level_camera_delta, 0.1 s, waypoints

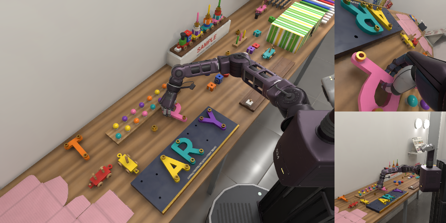R 7 947 728, -1 100 0, -49 0 -87, 17, tips 12 23 105, 21 52 106, 5 53 105, -8 34 52, -17 33 47. Base. Camera 994, 0 79 61, 100 1 0

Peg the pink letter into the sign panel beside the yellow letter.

R485449460500500500486t501514496i498492497m500496499r500500499l500500498 B500500500
